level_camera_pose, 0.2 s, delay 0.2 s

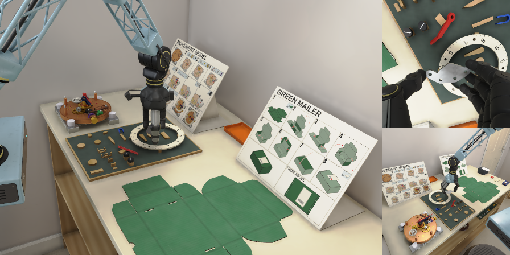R -98 711 1292, 0 100 3, -11 -3 99, 82, tips 0 -54 176, 30 48 178, 0 51 179, -30 43 178. Base. Camera 804, 2 47 88, 100 -5 0
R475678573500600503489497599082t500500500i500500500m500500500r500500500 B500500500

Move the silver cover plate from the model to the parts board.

R478685570500600502489498599067t500507500i500496500m500492500
